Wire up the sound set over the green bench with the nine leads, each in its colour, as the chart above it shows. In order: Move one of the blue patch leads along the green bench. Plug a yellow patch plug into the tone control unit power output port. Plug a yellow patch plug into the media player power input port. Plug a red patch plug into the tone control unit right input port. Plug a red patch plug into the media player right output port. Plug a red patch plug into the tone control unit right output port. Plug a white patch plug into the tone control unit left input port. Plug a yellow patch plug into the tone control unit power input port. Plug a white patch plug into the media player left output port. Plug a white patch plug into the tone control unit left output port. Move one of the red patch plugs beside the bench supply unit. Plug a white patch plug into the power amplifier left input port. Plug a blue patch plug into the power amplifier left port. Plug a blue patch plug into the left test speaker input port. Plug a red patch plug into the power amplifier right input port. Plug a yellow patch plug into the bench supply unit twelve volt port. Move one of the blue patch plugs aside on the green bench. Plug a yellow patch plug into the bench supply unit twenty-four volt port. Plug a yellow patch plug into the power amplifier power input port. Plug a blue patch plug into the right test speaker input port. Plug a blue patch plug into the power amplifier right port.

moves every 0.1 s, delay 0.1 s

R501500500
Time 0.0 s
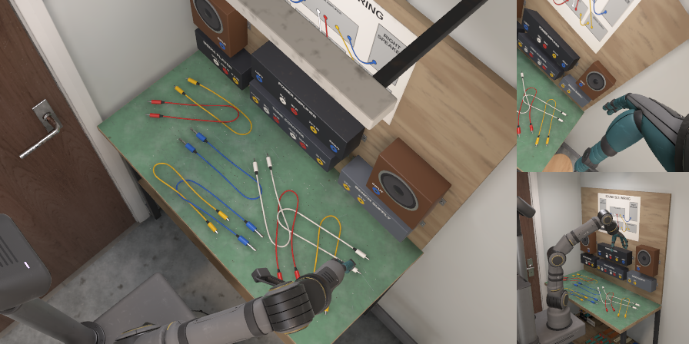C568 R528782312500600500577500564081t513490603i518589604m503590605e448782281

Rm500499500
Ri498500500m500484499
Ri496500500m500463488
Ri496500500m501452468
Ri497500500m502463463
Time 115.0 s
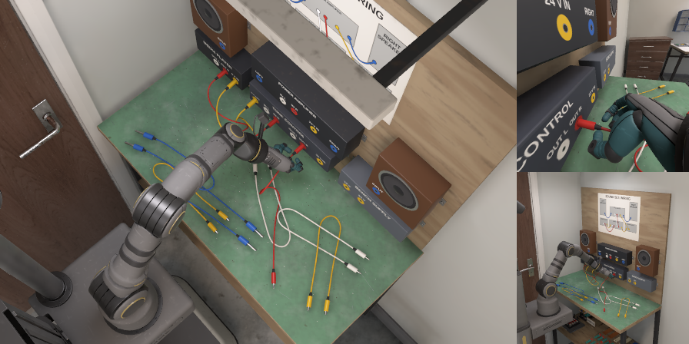C568 R522871415549571552562514423010t514524590i514555591m506537562e449795352

R499483485498499500500
R509488473496496500500
R520497465492493500500
R527505462489489500500
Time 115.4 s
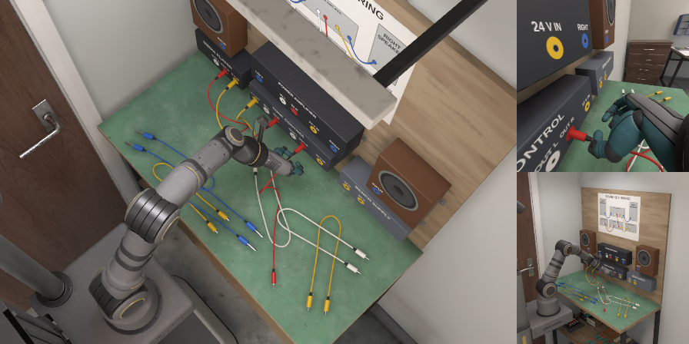C568 R523866409547572551564512424010t515524590i514555591m506537563e447792348

R529509462486486500500
R529511463485485500500
R526509467484485500500
R521507474484484500500
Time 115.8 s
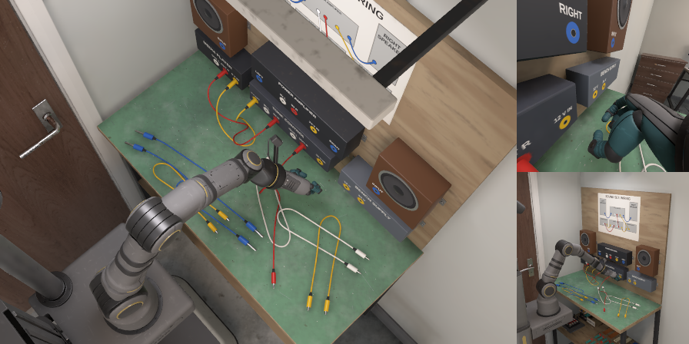C568 R532869396539580545576500435010t515524590i514555591m506537563e448790343

R516505481484484500500
R514504484484484500500
R513504485484484500500
R513504485484484499500
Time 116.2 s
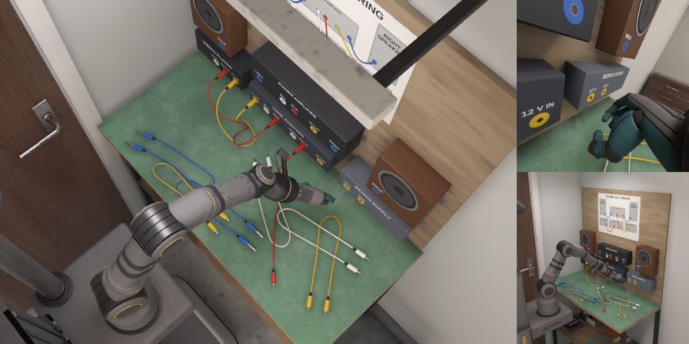C568 R537872389533587537586489450010t515524590i514555591m506537563e450791340

R514504485484485499500
R514504484483485499500
R514505484483485499500
R514505484484484499500
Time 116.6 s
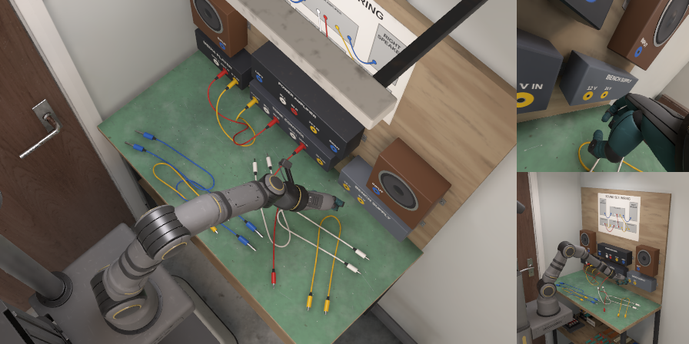C568 R543874383527594522594479473010t515524590i514555591m506537563e452791339

R514505485484484499500
R514505485484484499500
R513505485483485498500
R512504486484485498500
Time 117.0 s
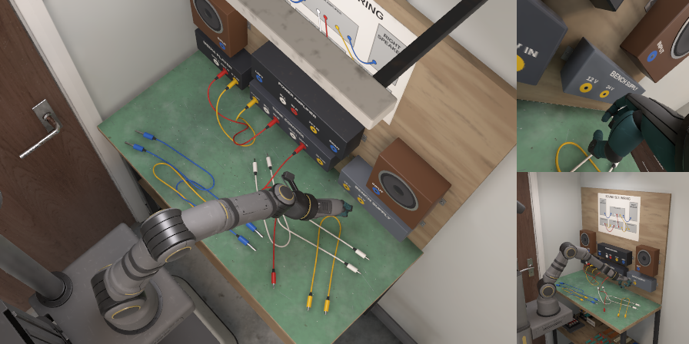C568 R548876377525596508597475496010t515524590i514555591m506537563e455793338

R511504488484485498500
R510504489484484498500
R510505490483484498500
R510504489483485498500
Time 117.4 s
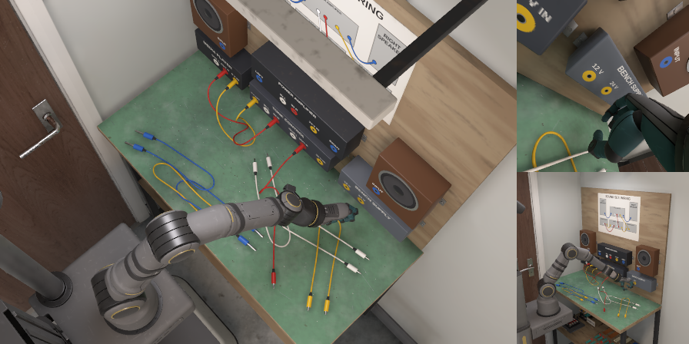C568 R551877372528596494594474520010t515524590i514555591m506537563e457794338

R510504489483485498500
R510504490484485498500
R510505490484485497500
R510505490484485497500
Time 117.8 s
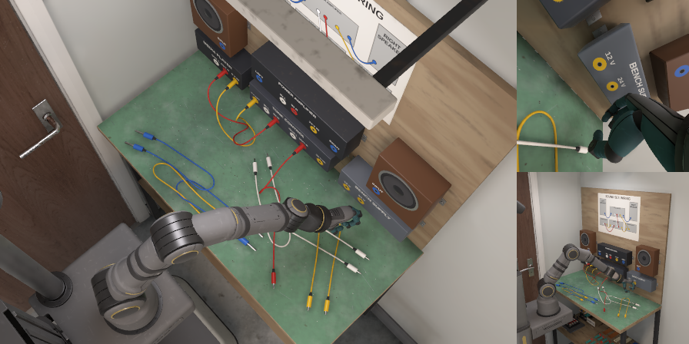C568 R555879368533592480588478542010t515524590i514555591m506537563e459795338

R509505490483485497500
R509504490483485497500
R509504490483485497500
R508505491483485497500
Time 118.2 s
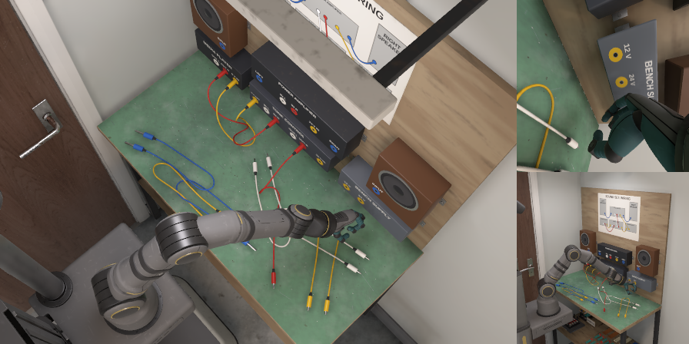C568 R559880364541585468577485562010t515524590i514555591m506537563e461797338

R507505492484485497500
R506505493484486496500
R505509494487488497500
R506517494491492498500
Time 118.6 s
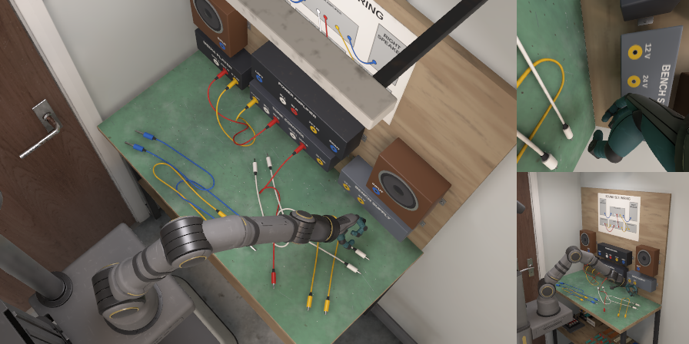C568 R561882361551576460565496576010t515524590i514555591m506537563e463798336

R505521495
R504520496
R501515498
R500510499
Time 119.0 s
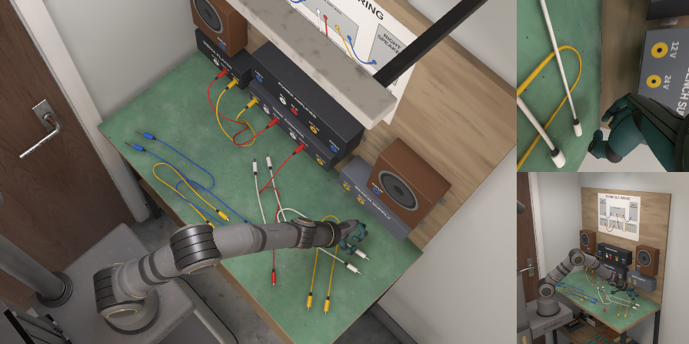C568 R563889359554573459561500580010t515524590i514555591m506537563e467802334

R500505500
hold
hold
R500500500
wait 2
R500507500500499500500
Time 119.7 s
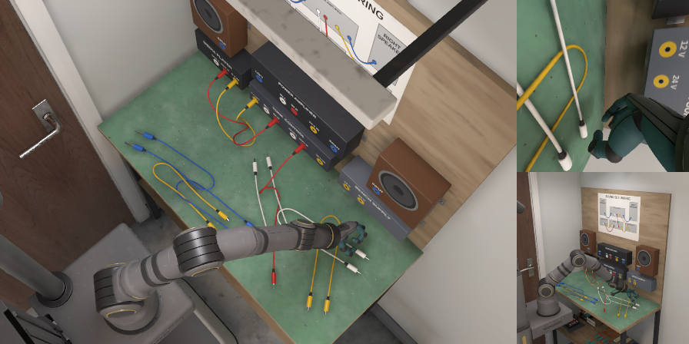C568 R563891359554573459561500580010t515524590i514555591m506537563e469803333

R500513501
R501516500500499500500
R501515500500499500500
R500512499
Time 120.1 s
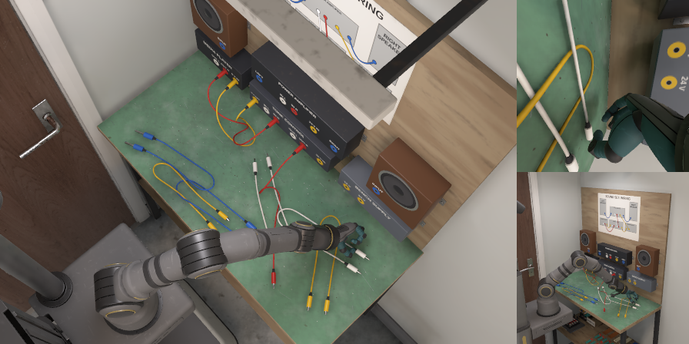C568 R563893360555573459560500580010t515524590i514555591m506537563e471805332

R500511499
R500509499
R500508499
hold
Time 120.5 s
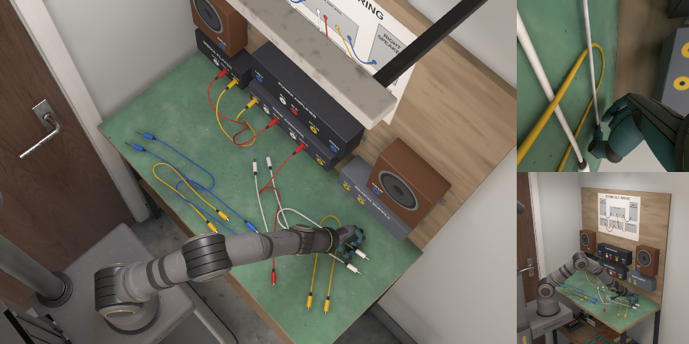C568 R563898359555573460559500580010t515524590i514555591m506537563e473808331

R500502500
R500502500
Rt500502500i500497500
Rt501504500i501495500
hold
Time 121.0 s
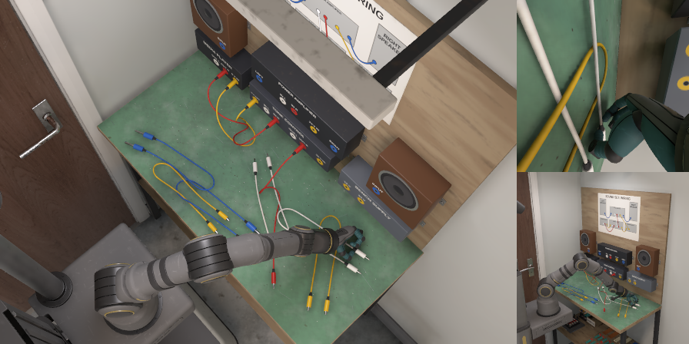C568 R563899359555573460559500580009t514524590i514555591m506537563e473808331

Ri501495500
Ri500495500
hold
Rt500497500i501495500
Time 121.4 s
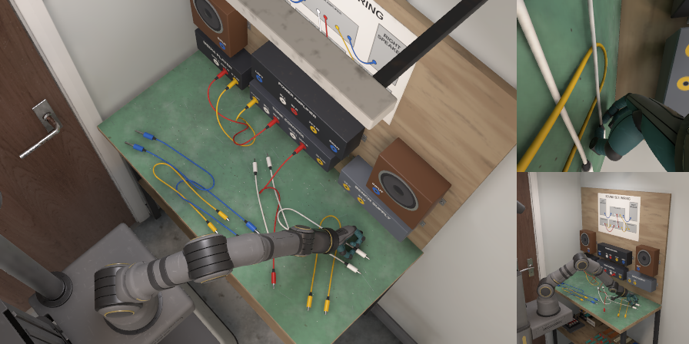C568 R563899359555573460559499580003t515528590i515550592m506537563e473808331

Ri501495500
hold
Rt500498501i501495500
Ri500495500
